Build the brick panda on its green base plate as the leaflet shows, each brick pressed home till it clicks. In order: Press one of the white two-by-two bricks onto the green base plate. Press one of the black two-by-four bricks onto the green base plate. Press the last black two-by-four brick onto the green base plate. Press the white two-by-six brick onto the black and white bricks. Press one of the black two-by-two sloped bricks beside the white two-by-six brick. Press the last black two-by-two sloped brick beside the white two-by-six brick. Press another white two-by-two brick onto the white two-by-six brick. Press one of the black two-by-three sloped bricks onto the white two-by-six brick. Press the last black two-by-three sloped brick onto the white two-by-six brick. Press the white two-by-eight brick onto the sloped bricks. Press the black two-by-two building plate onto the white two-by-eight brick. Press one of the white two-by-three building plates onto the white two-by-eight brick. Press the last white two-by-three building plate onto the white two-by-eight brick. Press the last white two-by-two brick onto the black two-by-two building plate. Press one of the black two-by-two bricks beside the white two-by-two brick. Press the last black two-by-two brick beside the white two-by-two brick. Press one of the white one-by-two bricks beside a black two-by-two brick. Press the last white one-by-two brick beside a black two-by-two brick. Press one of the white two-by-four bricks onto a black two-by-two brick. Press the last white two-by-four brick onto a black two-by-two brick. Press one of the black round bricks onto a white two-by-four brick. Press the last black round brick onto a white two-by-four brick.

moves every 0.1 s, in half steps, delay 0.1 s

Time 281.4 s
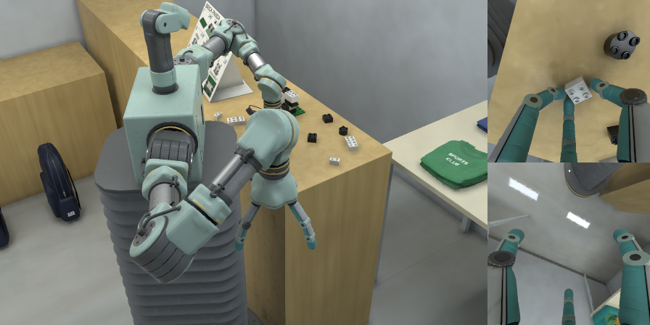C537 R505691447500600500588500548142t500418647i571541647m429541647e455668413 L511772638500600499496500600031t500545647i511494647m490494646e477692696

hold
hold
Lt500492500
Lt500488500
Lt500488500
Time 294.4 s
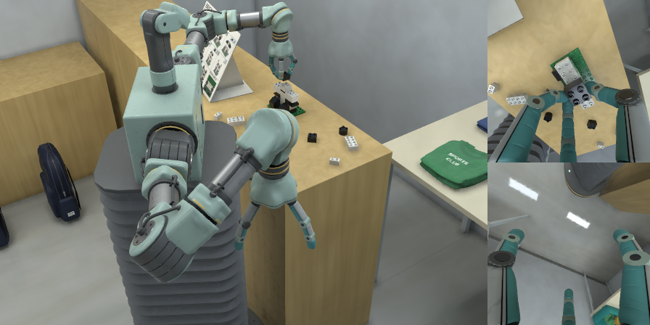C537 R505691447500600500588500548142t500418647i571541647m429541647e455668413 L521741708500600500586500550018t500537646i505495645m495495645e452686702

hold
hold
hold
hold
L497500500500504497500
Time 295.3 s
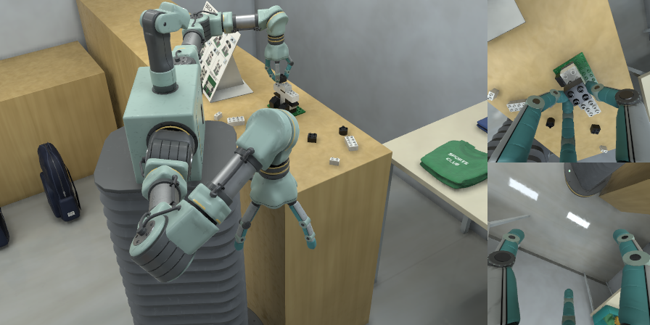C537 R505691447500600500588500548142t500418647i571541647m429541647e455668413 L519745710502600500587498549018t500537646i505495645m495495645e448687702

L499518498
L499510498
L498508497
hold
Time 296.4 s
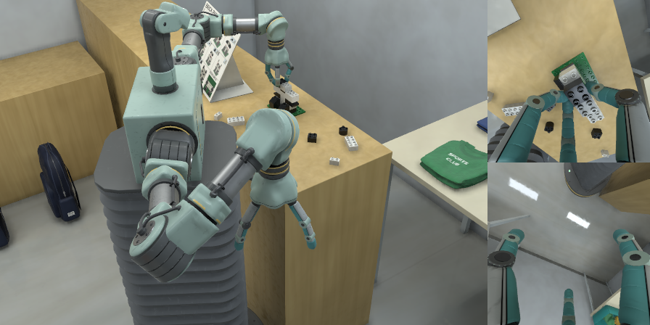C537 R505691447500600500588500548142t500418647i571541647m429541647e455668413 L519749709503600500587498549018t500537646i505495645m495495645e448687702

L494520502
L494518502
hold
L496506501500500500500
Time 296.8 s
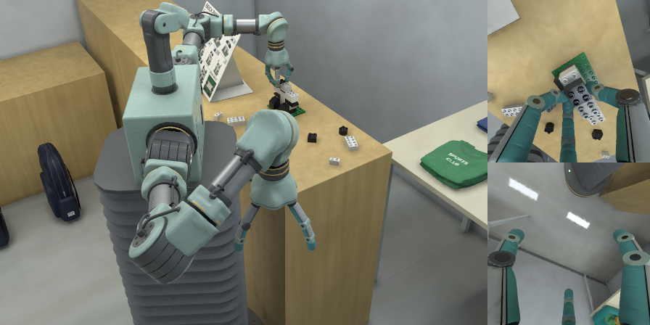C537 R505691446500600501588500548142t500418647i571541647m429541647e455668413 L519750709502600500587498549018t500537646i505495645m495496644e448687702

L498500501
L498498501500500500500
L498498501500500500500
hold
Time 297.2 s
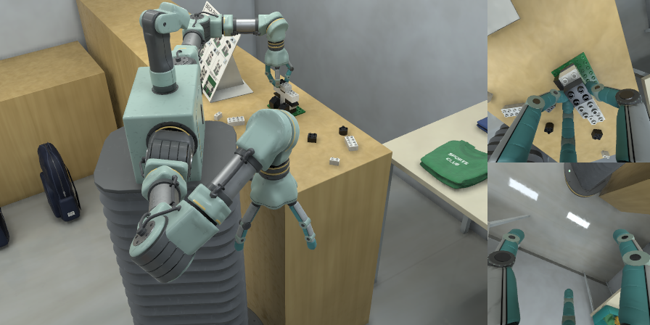C537 R505691447500600500588500548142t500418647i571541647m429541647e455668413 L519750709502600500587498549018t500537646i505495645m495495645e448687702

hold
Lt500497499i494505496m506505496
Lt500516499i505499502m495499502
Lt500517499
Lt500517499
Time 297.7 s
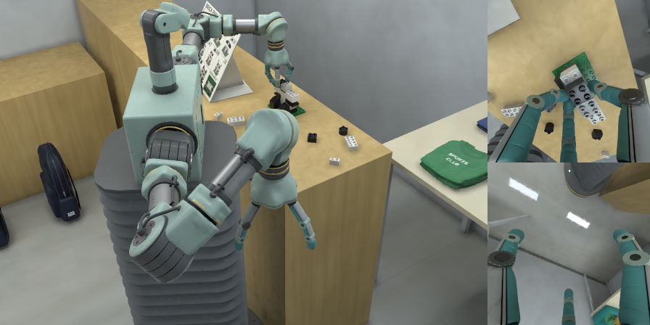C537 R505691447500600500588500548142t500418647i571541647m429541647e455668413 L519750710502600500587498549026t500545646i507496646m493496645e448687702

L499498498t500502500
Lt500493501
Lt500490501
hold
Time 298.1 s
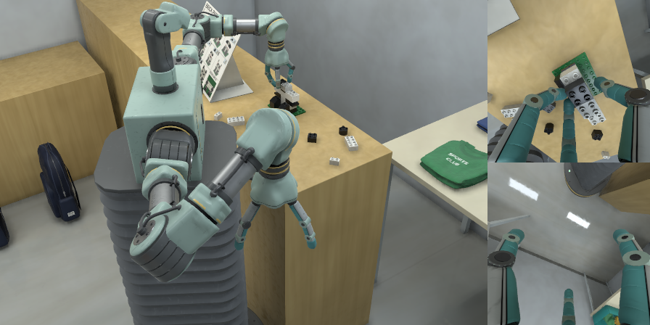C537 R505691447500600500588500548142t500418647i571541647m429541647e455668413 L519750710502600500587498549032t500550646i510494646m490495646e448687702

hold
hold
hold
L499466496500502500500
L501440484500506500500
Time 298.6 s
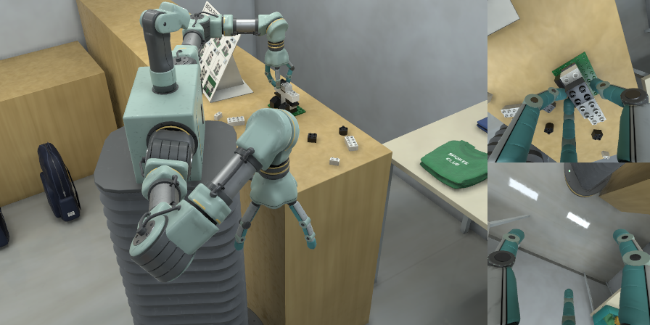C537 R505691447500600500588500548142t500418647i571541647m429541647e455668413 L519750710502600500587498549029t500546646i510494646m490495646e448687702

L513442453500514500500
L527472418500522500500
L539506393501530502500
L543526385501536502500
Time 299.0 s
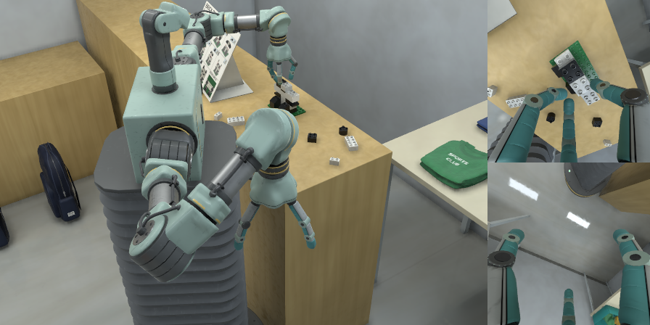C537 R505691447500600500588500548142t500418647i571541647m429541647e455668413 L522743701503600500591498542029t500546646i510494647m490495646e449687702

L542536384500538503500
Re500500500 L543540385498540501500e572494487
L543540385498540501500
L541538386500540500500
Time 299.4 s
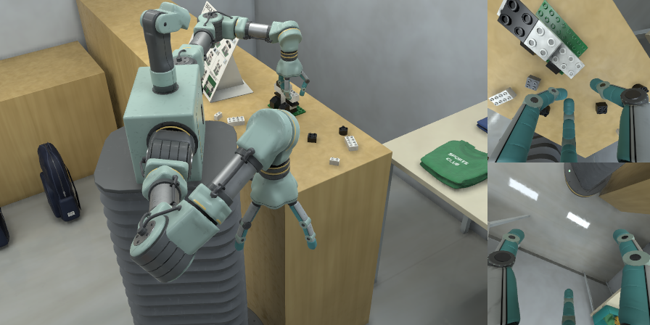C537 R505691447500600500588500548142t500418647i571541647m429541647e455668413 L530750681501600500598499520029t500546646i510494647m490495646e460686701

L540538385500538500500
L540540385498538501500
L538540396498536501500
L533538409500532500500
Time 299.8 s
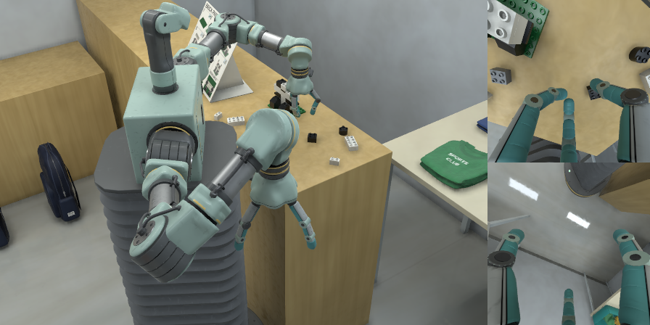C537 R505691447500600500588500548142t500418647i571541647m429541647e455668413 L538757660500600500600500494029t500546646i510494647m490495646e478687695

L524538434500524500500
L514536455500518500500
L506524478
hold
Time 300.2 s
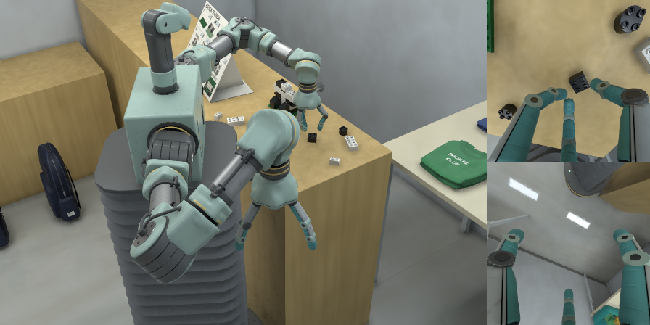C537 R505691447500600500588500548142t500418647i571541647m429541647e455668413 L542763651499600500598501483029t500546646i510494647m490495646e486689692

L499500498
hold
hold
L498514501
L498530501
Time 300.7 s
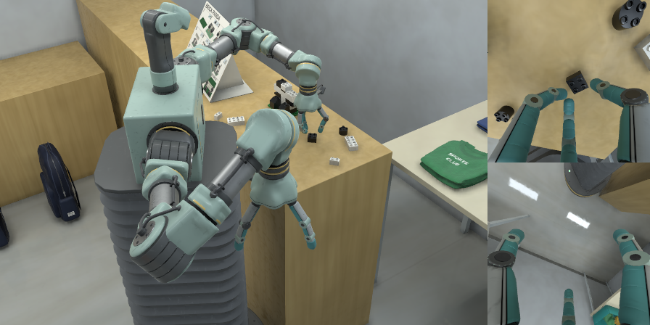C537 R505691447500600500588500548142t500418647i571541647m429541647e455668413 L542764650500600500598500482029t500546646i510494647m490495646e487689691

L498542501
L498538501
L498526501e505508496
Le503502498
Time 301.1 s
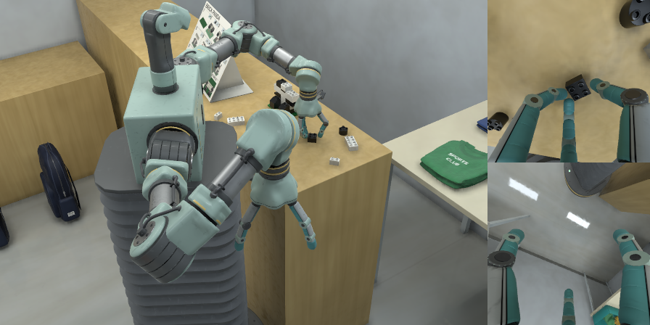C537 R505691447500600500588500548142t500418647i571541647m429541647e455668413 L542771650499600500598501482029t500546646i510494647m490495646e488693690

hold
hold
hold
Lt500496500
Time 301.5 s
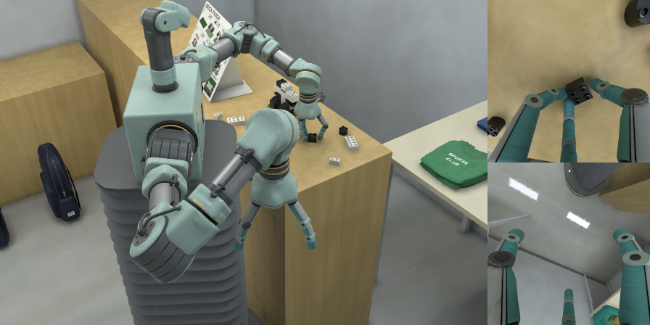C537 R505691447500600500588500548142t500418647i571541647m429541647e455668413 L542772650500600500598500482029t500546646i510494647m490495646e488692690

Lt500488500
hold
hold
Lt500494498i489508493m511507493
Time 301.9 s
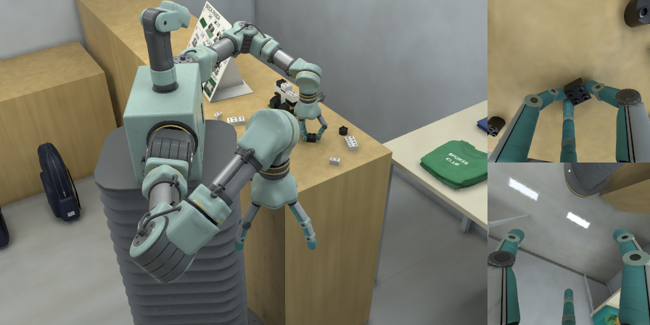C537 R505691447500600500588500548142t500418647i571541647m429541647e455668413 L542772650500600500598500482025t500538647i510493647m490493647e488692690

Lt500486495i478514484m522514484
L497498500t500478491i473517477m527517477
L496494501t500476491i476515480m524515480
L495470506500496500500t500476492
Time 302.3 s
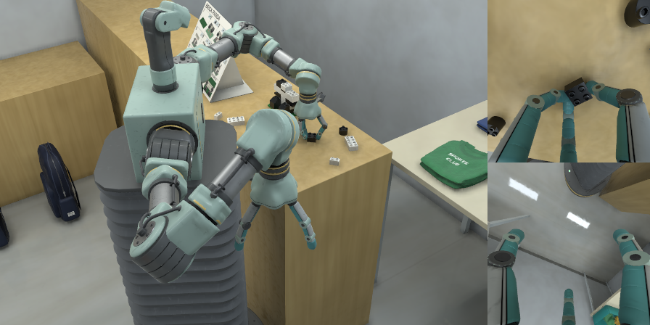C537 R505691447500600500588500548142t500418647i571541647m429541647e455668413 L542772650500600500598500482018t500538646i505496644m495496644e488692690

L493442517500490500500m524515481
L486424542499480498500
L478422568500470500500
L468430589500460500500i476515480
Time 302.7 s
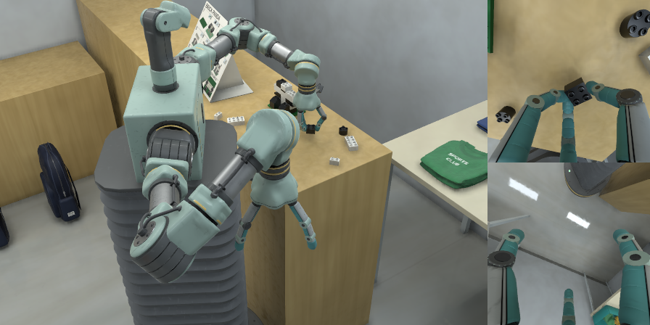C537 R505691447500600500588500548142t500418647i571541647m429541647e455668413 L541763654500600500599500489018t500538646i506496644m495496644e485689692

L464438600500456500500
L465444605500454500500
L465444605500454500500
L466446603500454500500
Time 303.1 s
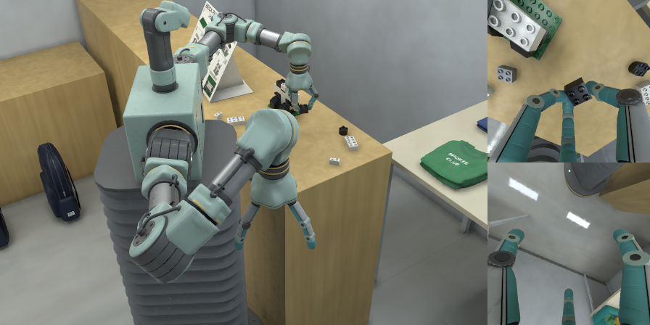C537 R505691447500600500588500548142t500418647i571541647m429541647e455668413 L535753671500600500599500515018t500538646i506496644m495496644e472686697

L465446602500454500500
L468452595501460502500
L471460583501464502500
L478480565501472502500
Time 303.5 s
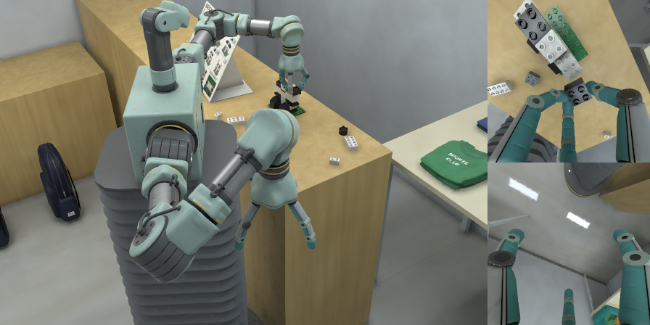C537 R505691447500600500588500548142t500418647i571541647m429541647e455668413 L530744688500600500592500540018t500538646i506496644m495496644e461685700

L482496547500480500500
L488504528
L494502512
hold
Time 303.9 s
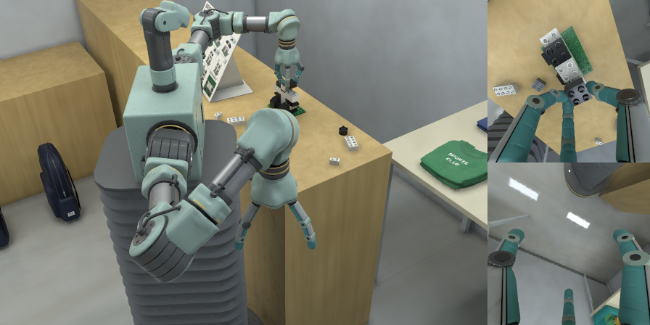C537 R505691447500600500588500548142t500418647i571541647m429541647e455668413 L527743696500600499587500550018t500538646i506496644m495496644e457685701

hold
hold
L500500497503498498500
L499506496502496496500
L499518496
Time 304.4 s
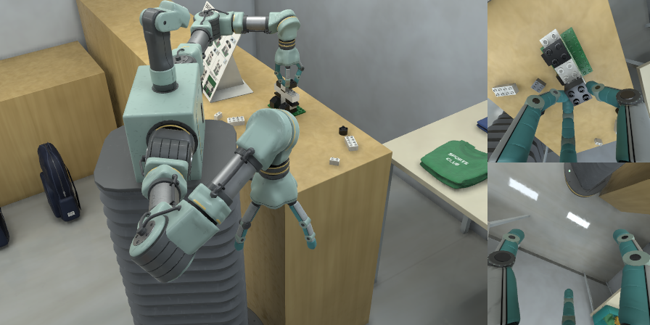C537 R505691447500600500588500548142t500418647i571541647m429541647e455668413 L528744696501600500587499550018t500538646i506496644m495496644e457685701

L497526500500498497500
L498524501
L497518502
L497510500
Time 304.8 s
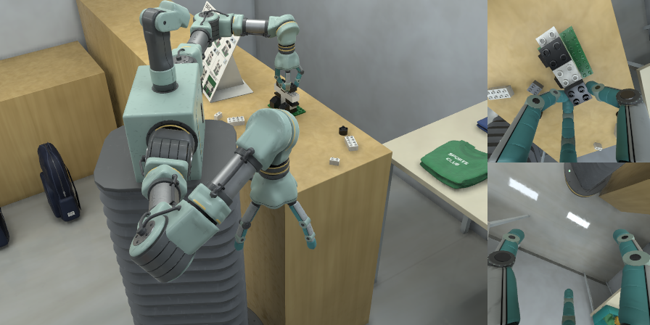C537 R505691447500600500588500548142t500418647i571541647m429541647e455668413 L528748696502600501586498551018t500538646i506496644m495496644e456686701

L497508500
hold
hold
L497500500
hold
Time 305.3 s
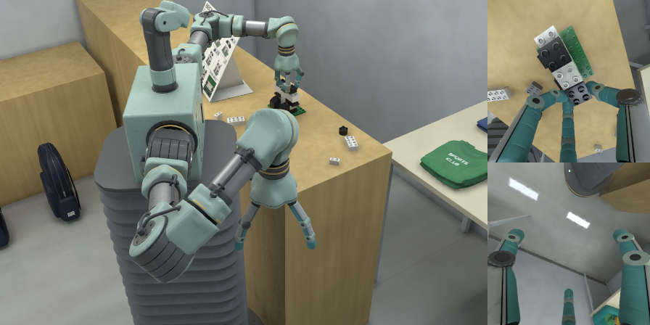C537 R505691447500600500588500548142t500418647i571541647m429541647e455668413 L528749696502600501586498551018t500538646i506496644m495496644e456686701

hold
L496506501500500503500
L496512501
L494518502498500504500
L494520502498500504500
L494518502
hold
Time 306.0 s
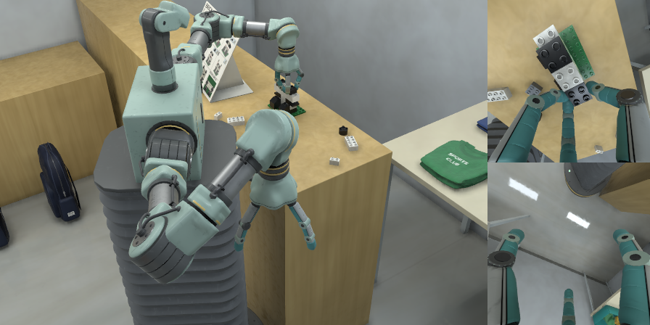C537 R505691447500600500588500548142t500418647i571541647m429541647e455668413 L528750696501600501586498551018t500538646i506496644m495496644e457686701

L496508501498500501500
L497500500500500500500
L497498500
L497498500500500500500
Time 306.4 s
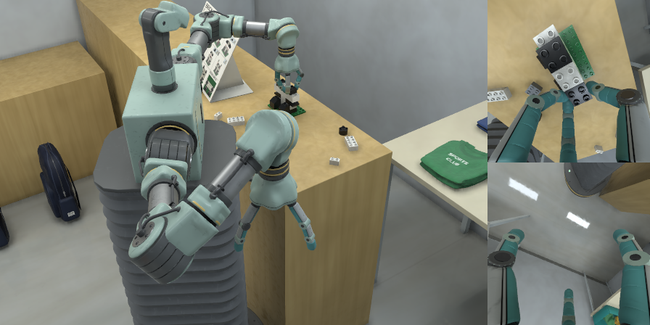C537 R505691447500600500588500548142t500418647i571541647m429541647e455668413 L528750696502600501586498551018t500538646i506496644m495496644e457686701

hold
hold
Lt500499499i493505496m505504496
Lt500512500i505498502m495498502
Lt500516499i504498502m495498502
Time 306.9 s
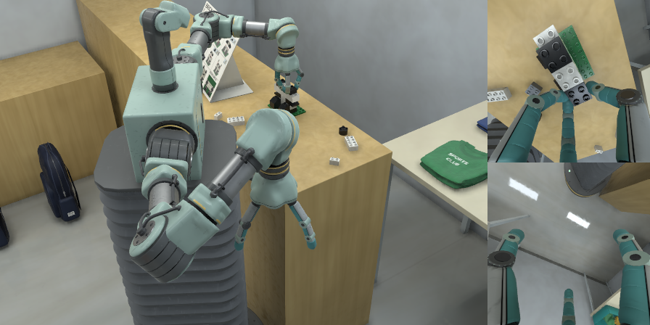C537 R505691447500600500588500548142t500418647i571541647m429541647e455668413 L528750696502600501586498551019t500538646i506496645m495496644e456686701

Lt500515499
Lt500502500
Lt500493501
hold
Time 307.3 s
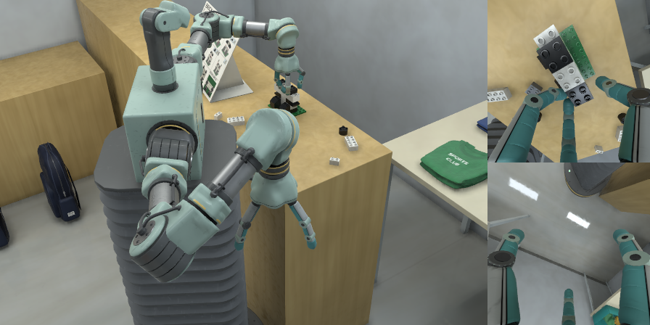C537 R505691447500600500588500548142t500418647i571541647m429541647e455668413 L528750696502600501586498551035t500554645i510494646m491494646e456686701

Lt500495501
hold
hold
Lt500499500
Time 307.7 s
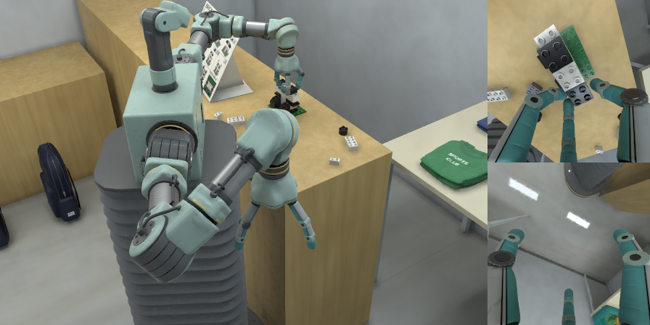C537 R505691447500600500588500548142t500418647i571541647m429541647e455668413 L528750696502600501586498551029t500545647i510494646m490494646e456686701

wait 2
L498464494500502500500
L501438484
L515436449500506500500
L528466413500510500500
L543498385501514502500e570488484
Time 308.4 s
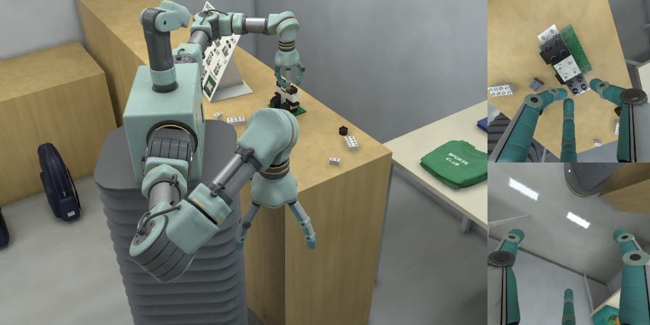C537 R505691447500600500588500548142t500418647i571541647m429541647e455668413 L528743694502600501586498550029t500545647i510494646m490494646e457685701

L547518377501514502500e584492479
L547526374498516501500e590494474
L546530376498516501500e588498471
L544528377498516501500e594506466
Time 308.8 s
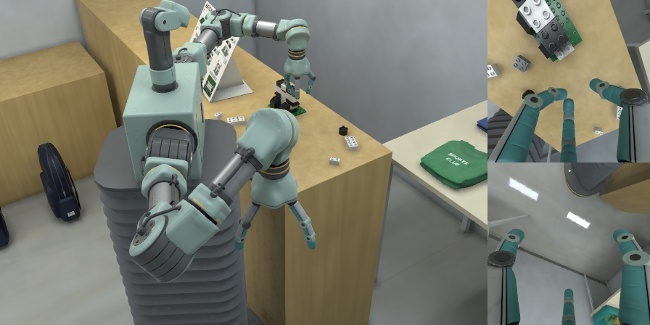C537 R505691447500600500588500548142t500418647i571541647m429541647e455668413 L536745674501600501590498543029t500545647i510494646m490494646e470684698

L543528378500516500500e596508458
L544528377499516498500e599514453
L544532377499516498500e599516446
L545530378498516501500e600516437
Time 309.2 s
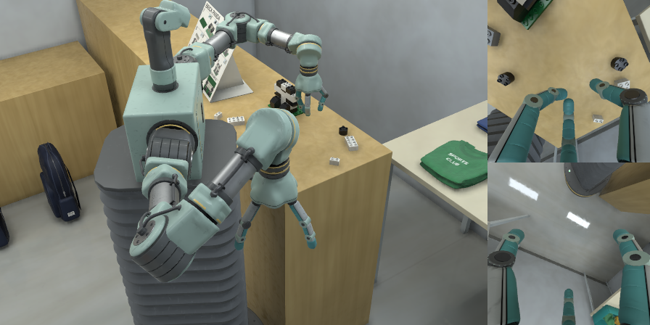C537 R505691447500600500588500548142t500418647i571541647m429541647e455668413 L544750653501600501594499534029t500545647i510494646m490494646e486685692

L545528378498514501500
L545528378498514501500
L544528380500516500500
L541530386499516498500
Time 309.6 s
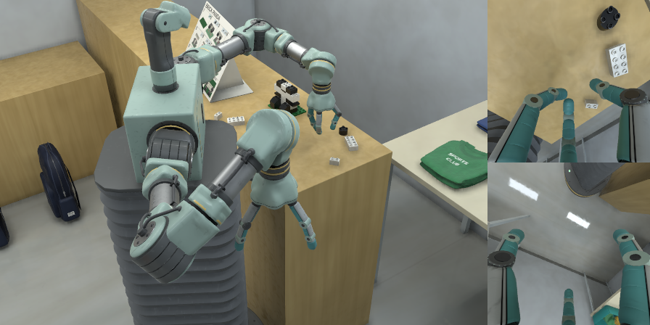C537 R505691447500600500588500548142t500418647i571541647m429541647e455668413 L552755632500600500597500525029t500545647i510494646m490494646e502687680

L536530400499514498500
L527534424
L516532451500506500500
L507524475
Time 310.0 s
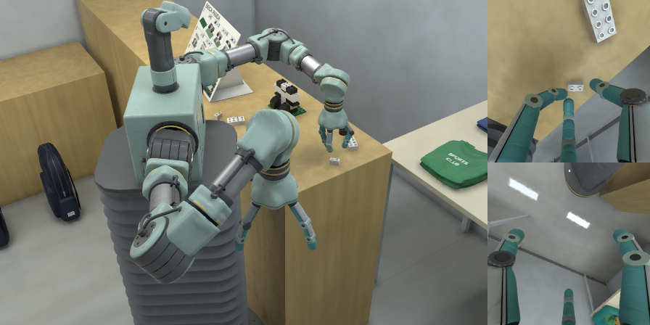C537 R505691447500600500588500548142t500418647i571541647m429541647e455668413 L560762612500600500599500517029t500545647i510494646m490494646e516692666

hold
hold
hold
hold
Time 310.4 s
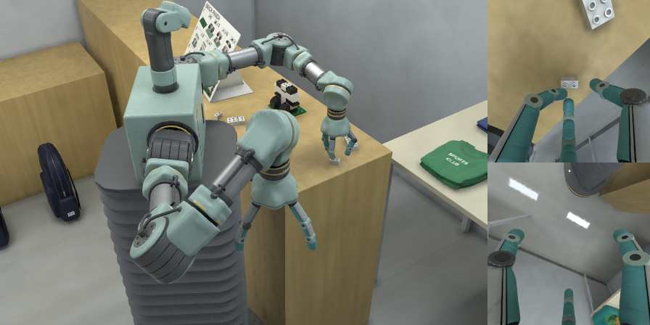C537 R505691447500600500588500548142t500418647i571541647m429541647e455668413 L561764610500600501599500516029t500545647i510494646m490494646e517693664

hold
hold
L498498504
hold
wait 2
